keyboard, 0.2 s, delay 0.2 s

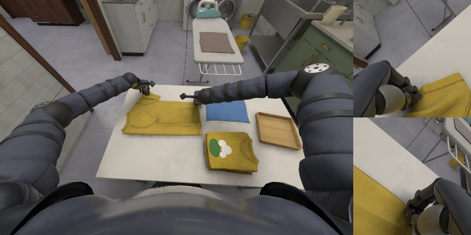R 120 576 469, 0 100 3, 5 -3 100, 0, tips 17 51 119, 22 56 125, 4 55 125, -12 51 122, -27 53 109. L -196 576 560, 0 100 0, -14 0 -99, 0, tips 13 -51 123, 22 -51 126, 2 -48 125, -13 -47 122, -28 -49 110. Base. Head 0 57. Camera 592, 0 84 54, 100 0 0

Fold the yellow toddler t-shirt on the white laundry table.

R> w2 k1 z5 thumb -2 -19 5 index 0 11 3 middle 0 7 2 ring 0 6 0 little 0 4 0 L> d1 r1 w2 thumb -1 21 6 index 2 -16 4 middle 0 -15 3 ring 0 -8 0 little 1 -6 0
